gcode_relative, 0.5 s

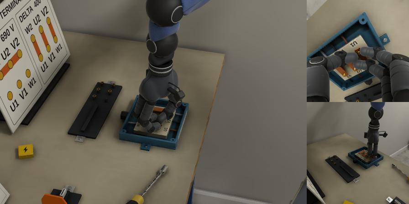R 645 -159 832, 4 -1 -100, 21 98 0, 0, tips 0 -11 159, 15 13 161, -15 1 156. Base. Camera -25 680 1718, 50 -62 -60, -77 -64 2

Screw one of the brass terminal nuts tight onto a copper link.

G91 G1 X-4.2 Y-3.8 Z0.1 A0.4 B-0.2 C-43.4 S0.5
